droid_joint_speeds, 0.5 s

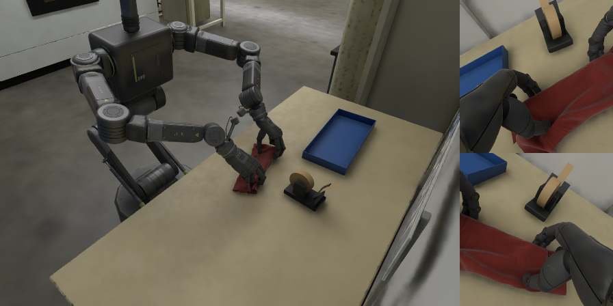R joints 89 24 -96 71 61 -42 57, 672 -58 820, 4 23 -97, 99 13 7, 52, tips 15 14 124, 23 80 126, 6 81 125, -10 40 66, -22 39 60. L joints 85 29 -90 84 44 -57 80, 645 88 821, 9 -22 -97, -99 -13 -7, 50, tips 15 -15 125, 24 -80 125, 6 -80 125, -10 -40 66, -21 -39 59. Torso joints 225. Base. Camera 1105 -717 1592, -48 60 -64, 78 63 0

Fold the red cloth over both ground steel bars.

[-0.01, 0.13, -0.02, 0.43, -0.41, -0.26, 0.62, 0.48, 0.000, 0.000, 0.000, 0.000, 0.000, 0.000, 0.002, -0.004, 0.000, 0.000, 0.000, 0.000, 0.000, 0.000, 0.000, 0.00, 0.08, 0.00, 0.07, 0.10, 0.14, -0.23, 0.45, 0.000, 0.002, 0.000, 0.000, 0.000, 0.000, 0.000, 0.000, 0.000, 0.000, 0.000, 0.000, 0.000, 0.000, 0.000, 0.000, 0.000, 0.000, 0.000]
